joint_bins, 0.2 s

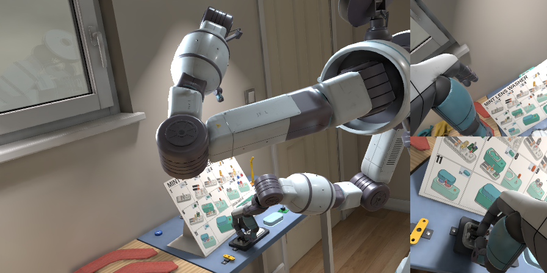R joints 31 -1 -63 103 -25 -100 69, 476 214 22, 4 0 -100, 97 -22 4, 0, tips 24 46 132, 28 68 133, 9 54 89. L joints 86 61 -34 131 74 -108 55, 534 271 560, 0 0 -100, -100 0 0, 119, tips 22 14 152, 30 -130 154, 6 -130 154. Torso joints 533. Base. Camera -348 1169 740, 69 -69 -24, -72 -68 -14

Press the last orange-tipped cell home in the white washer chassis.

129 127 129 135 127 122 124 0 128 126 128 128 130 127 128 128 128 129 128 128 129 128 127 129 255 128 128 128 128 128 128 128 128 128 128 128 128 128
